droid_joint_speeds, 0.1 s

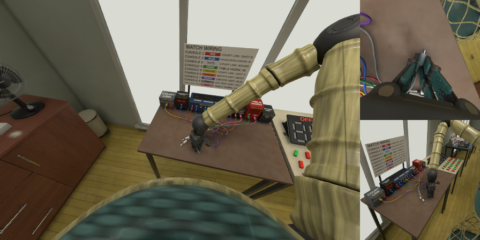R joints 118 23 38 129 -93 -43 -116, 517 -75 18, 0 -1 -100, -52 85 0, 10. Torso joints 629. Base. Camera 129 4 697, 67 4 -74, 6 -100 0

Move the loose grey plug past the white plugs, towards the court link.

[0.11, 0.11, 0.18, -0.05, 0.33, -0.13, -0.06, 1.00, 0.019, 0.000, 0.000, 0.00]
